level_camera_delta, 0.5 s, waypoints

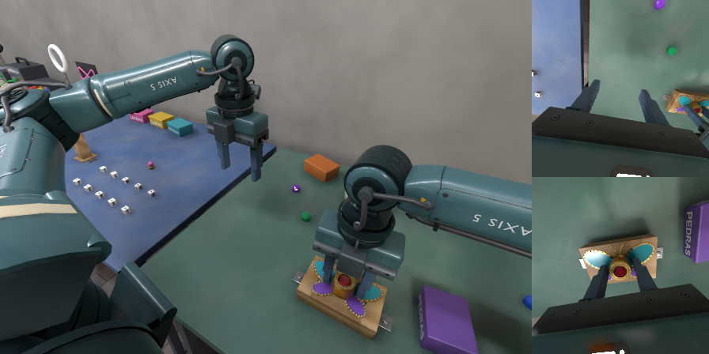R 128 378 241, -1 100 1, 89 1 -46, 44. L -52 286 437, 1 100 0, 83 -1 -56, 70. Base. Camera 427, 0 58 82, 100 0 0

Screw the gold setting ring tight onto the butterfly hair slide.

R500500500500498500456 L500500500500500500500 B500500500
